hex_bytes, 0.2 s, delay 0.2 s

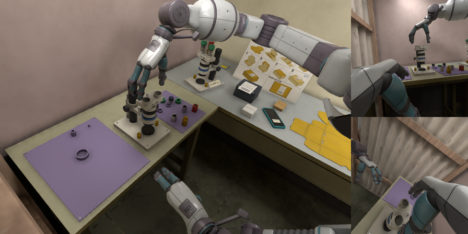R -40 395 603, -2 100 -2, -60 -2 -80, 105, tips 22 -5 153, 34 121 155, 9 121 155. L 87 605 341, -5 73 68, 78 46 -43, 119, tips 21 14 152, 30 -130 154, 6 -130 154. Base. Camera 636, 8 65 75, 99 -13 0

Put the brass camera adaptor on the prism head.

85075876F8028018373C680185F8008007AE80080079B800800800800800800800000800800800800800800800800800800800800
